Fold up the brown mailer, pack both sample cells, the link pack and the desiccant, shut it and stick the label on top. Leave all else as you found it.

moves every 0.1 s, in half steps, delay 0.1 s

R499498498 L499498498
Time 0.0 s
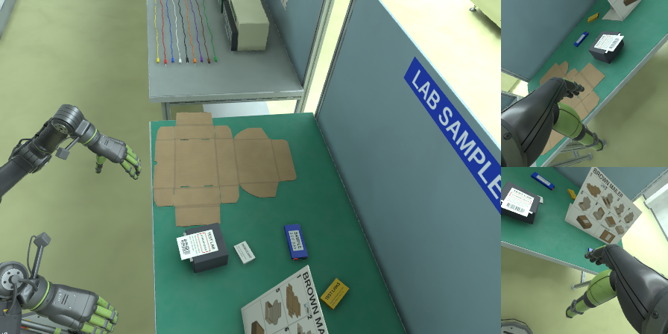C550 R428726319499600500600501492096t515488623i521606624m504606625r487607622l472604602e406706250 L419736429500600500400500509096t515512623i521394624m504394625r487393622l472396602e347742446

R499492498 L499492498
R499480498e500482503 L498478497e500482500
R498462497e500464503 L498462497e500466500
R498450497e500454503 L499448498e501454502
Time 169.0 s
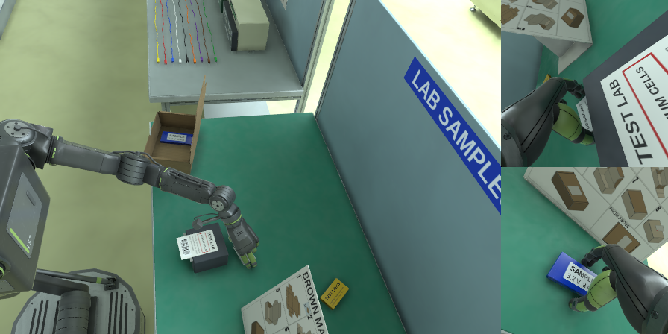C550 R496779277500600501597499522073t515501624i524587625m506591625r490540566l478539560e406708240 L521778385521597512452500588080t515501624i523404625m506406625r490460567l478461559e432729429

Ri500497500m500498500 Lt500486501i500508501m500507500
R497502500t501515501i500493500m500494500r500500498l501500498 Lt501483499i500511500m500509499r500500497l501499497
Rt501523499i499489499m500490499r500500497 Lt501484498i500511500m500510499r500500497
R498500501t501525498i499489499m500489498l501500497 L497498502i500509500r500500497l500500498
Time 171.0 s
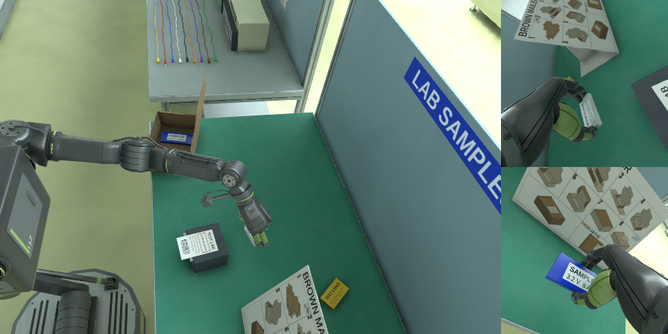C550 R497754269500600500597500523051t515513624i523579626m506579625r490543556l478542551e402702238 L528752389521597512452499588059t514489624i524413625m506416625r490458556l478458551e437711429

hold
hold
R490488526500490500500 L475488510499496498500
R484478554500480500500 L449482520499494498500
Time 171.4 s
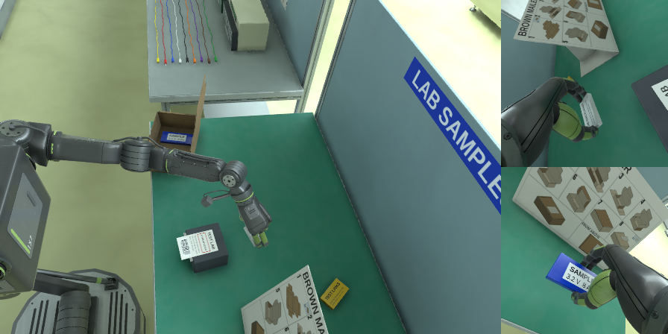C550 R497754270500600500597500523051t515513624i523579626m506579625r490543556l478542551e402702238 L528752389521597512452499588059t515489625i524413625m507416625r490457556l478458551e437711429

R481472566500476500500 L436480528500494500500
R480472567500476500500 L433480525498492501500
R477468583500468500500 L418474529498490501500
R471462602500460500500 L401468536501488502500
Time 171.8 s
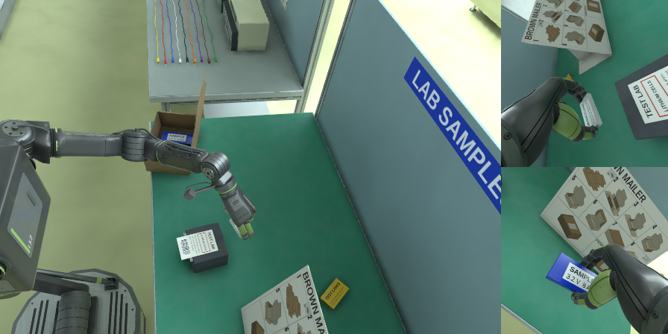C550 R493749283500600500591500540051t515513624i523579626m506579625r490543556l478542551e404702239 L514748394521597513447500585059t515489625i524413625m507416625r490457556l478458551e432720445

R466456617500456500500 L386462543501486502500
R465452626500454500500e553510524 L380462545500486503500
R464454628500452500500e561512531 L378460546498486501500
R465454626500452500500e567512539 L377460547498486501500
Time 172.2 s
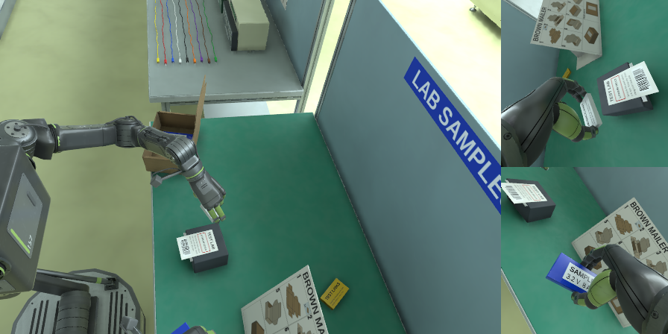C550 R487741308500600500573500568051t515513624i523579626m506579625r490543556l478542551e412705242 L491740403520597515439500579059t515489625i524413625m507416625r490457556l478458551e421725463

R473466588500466500500 L378460546500486503500
R487482538500486500500 L380460545500486503500
L413470531500490503500
L460486514
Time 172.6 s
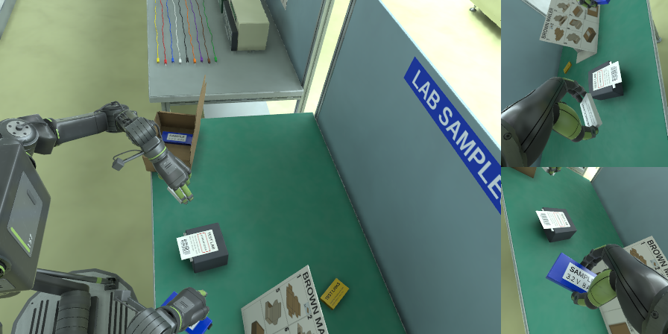C550 R483735323500600500558500581051t515513624i523579626m506579625r490543556l478542551e422706248 L466732413519597517431501572059t515489625i523413625m507416625r490457556l478458551e409724478

hold
L501498502501498502500
hold
hold
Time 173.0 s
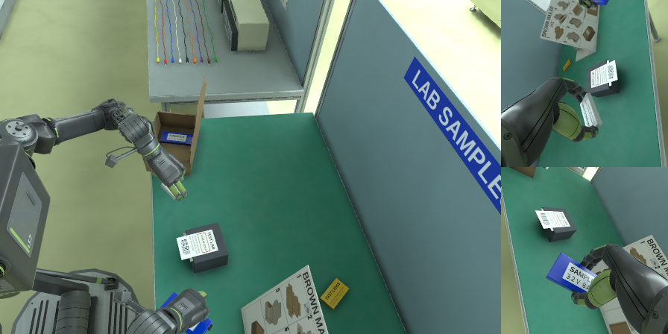C550 R483736323500600500558500581051t515513624i523579626m506579625r490543556l478542551e422706248 L464732414517597517430500571059t515489625i523413625m507416625r490457556l478458551e406723480

hold
L497498500
hold
L497498500
Ri499486497 L497498500
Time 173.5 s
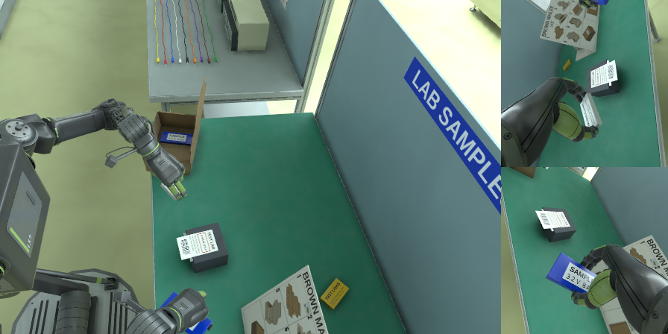C550 R483735323500600500558500581051t515513624i523579626m506579625r490543556l478542551e422706248 L463732414517597517430500571059t516489625i523413625m507416625r490457556l478458551e407723480

hold
hold
hold
B500503500
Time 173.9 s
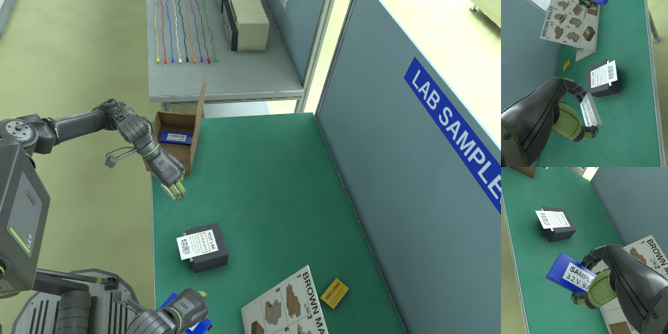C550 R483735323500600500558500581051t515513624i523578625m506579625r490543556l478542551e422706248 L463732414517597517430500571059t516489625i523413625m507416625r490457556l478458551e407723480

B499509500
B499518500
B498527500
B498536499
